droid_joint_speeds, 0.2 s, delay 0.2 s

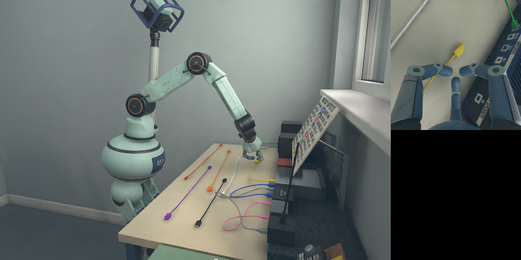R joints 0 46 96 -116 -38 113, 554 141 45, 18 55 -82, 95 13 29, 15, tips 0 -15 133, 13 8 133, -13 8 133. Torso joints 286. Base. Camera 692 -1206 487, -32 92 -21, 95 32 -3

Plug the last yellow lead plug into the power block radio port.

[-0.14, 0.13, -0.06, 0.06, 0.04, -0.06, 0.90, 0.000, 0.000, 0.000, 0.000, 0.000, 0.000, 0.000, 0.000, 0.000, 0.000, 0.000, 0.000, 0.00]
